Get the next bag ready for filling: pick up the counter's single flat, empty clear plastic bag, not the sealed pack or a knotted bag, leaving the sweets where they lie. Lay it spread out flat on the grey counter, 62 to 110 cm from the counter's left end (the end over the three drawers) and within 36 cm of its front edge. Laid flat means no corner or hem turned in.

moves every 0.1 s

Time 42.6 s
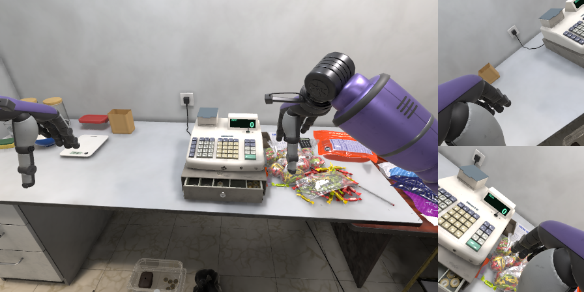C532 R555609424500600500507500600168t526482716i537682718m507683719r478684713l451681680e639589322 L364602400499600500493500400168t526519716i537317718m507317719r478316713l451319680e303597284

R500499499 L500499498
L500499499i499500500m500503500
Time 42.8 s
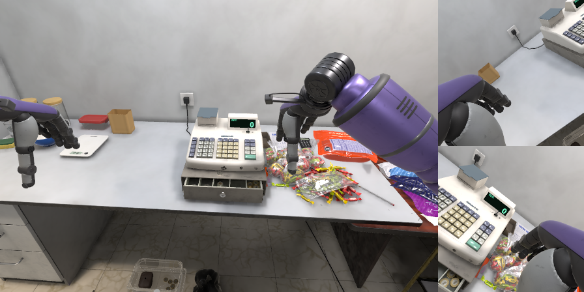C532 R555609424500600500507500600168t526482716i537682718m507683719r478684713l451681680e639589322 L364602400499600500493500400168t526519716i537317718m507317719r478316713l451319680e303597284

Li497500500m500534497r500518502l500504502
Li493500500m501575473r501572489l503539511
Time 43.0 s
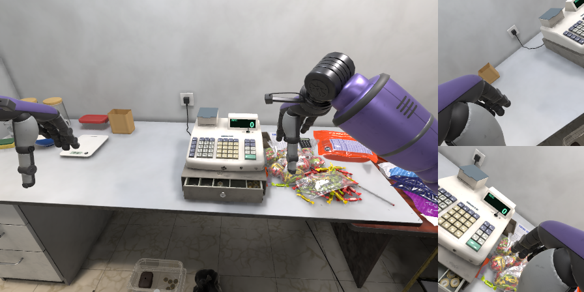C532 R555609424500600500507500600168t526482716i537682718m507683719r478684713l451681680e639589322 L365602400499600500493500400162t526519716i534318718m507344717r478331714l451324683e303597285

Li492500499m503591434r503601448l510593492
R500499498 Li494500499m503562428r504581408l512602442
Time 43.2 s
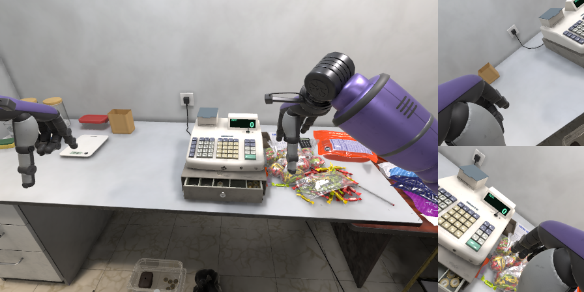C532 R555609424500600500507500600168t526482716i537682718m507683719r478684713l451681680e639589322 L365602400499600499493499400126t526519716i528320718m509413667r480415675l458399681e303597285

Lm503524453r504534429l508560421
Lm501505482l502513443
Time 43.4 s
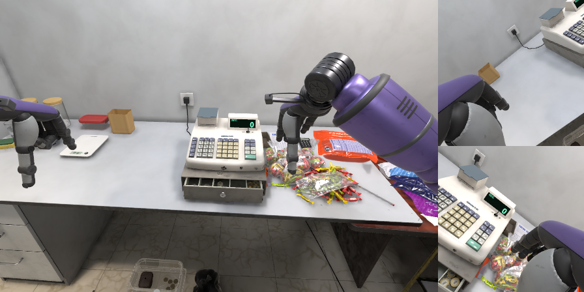C532 R555609424500600500507500600168t526482716i537682718m507683719r478684713l451681680e639589322 L365602400499600500493500400119t526519716i527323719m510423641r482431627l463435629e303597285

Lm500501490l501499481
Lm500500492r500500496l501500496
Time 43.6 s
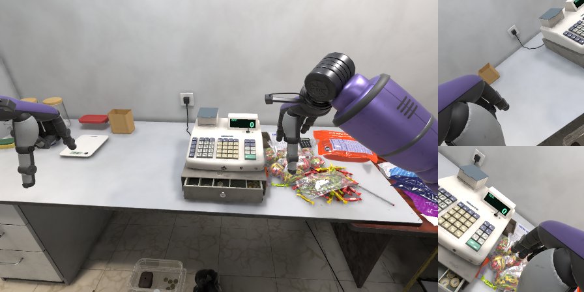C532 R555609424500600500507500600168t526482716i537682718m507683719r478684713l451681680e639589322 L365602400499600500493500400119t526519716i527324719m511424635r483431623l463433609e303597285

Ll501500497
Lt500499500i499500500r500499494l500498495
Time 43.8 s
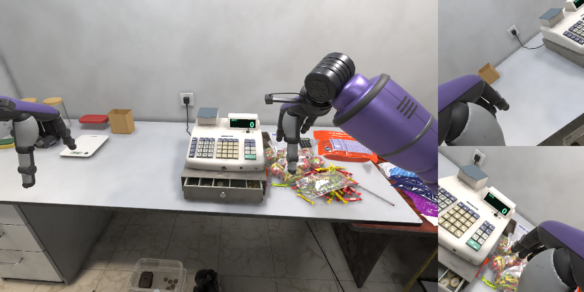C532 R555609424500600500507500600168t526482716i537682718m507683719r478684713l451681680e639589322 L365602400499600500493500400119t526519716i527324719m511424630r483431620l463433607e303597285

R505499498500499500500 L505499499t500491501i499509500
R513499498501498500500 L514499500501502500500t500484501i500511500
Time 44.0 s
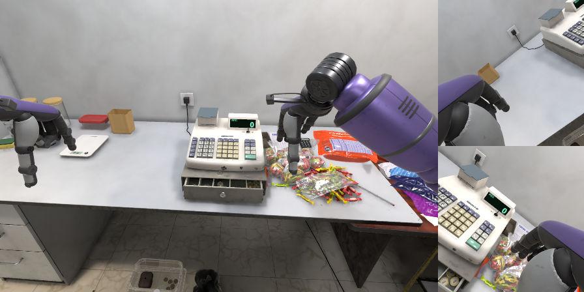C532 R556609424501600500506500600168t526481716i537682718m507683719r478684713l451681680e640589322 L366602400500600500493500400108t527512717i526331720m511424630r483430616l463432604e304597285

R526501497501496501500 L528499501501503500500t500485501i500509499
R538502496501494501500 L540499502501504500500t500487500i500510499
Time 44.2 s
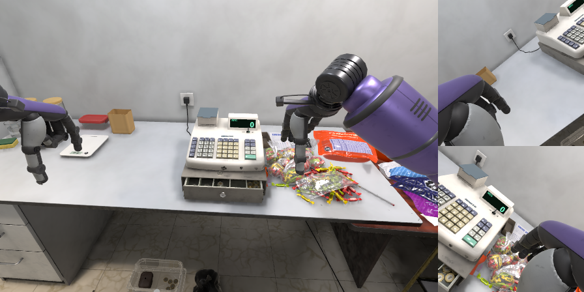C532 R560609424501600501503499600168t526481716i537682718m507683719r478684713l451681680e644589319 L371602401500600500491500400097t527503718i526336720m511424630r483430616l463432604e306598288

R550504495502492501500 L549499503502505500500t500487500i500512500
R559504494502490501500 L554499503502506500500t500487500i500513500
